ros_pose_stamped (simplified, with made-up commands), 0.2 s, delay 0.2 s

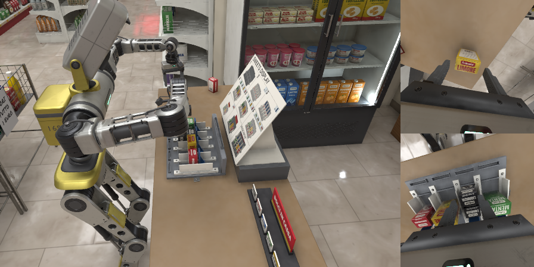R 369 57 103, 0 0 -100, -1 100 0, 48. L 344 476 109, 0 0 -100, -97 -24 0, 78. Base. Camera 368 -940 844, 6 79 -61, 100 -9 -1
right_pose: {position: {x: 0.3687, y: 0.0568, z: 0.1030}, orientation: {x: -0.003, y: 1.000, z: -0.001, w: 0.001}}
right_gripper: {position: 0.0484}
left_pose: {position: {x: 0.3439, y: 0.4758, z: 0.1094}, orientation: {x: 0.786, y: -0.618, z: -0.001, w: 0.001}}
left_gripper: {position: 0.0778}
base: {forward: 0.0000, left: 0.0000, turn_left: 0.000}

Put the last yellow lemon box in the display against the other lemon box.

right_pose: {position: {x: 0.3698, y: -0.0334, z: 0.1411}, orientation: {x: 0.024, y: 1.000, z: 0.000, w: 0.002}}
left_pose: {position: {x: 0.3434, y: 0.4756, z: 0.0778}, orientation: {x: 0.786, y: -0.619, z: -0.001, w: 0.001}}
base: {forward: -0.0001, left: 0.0000, turn_left: 0.000}
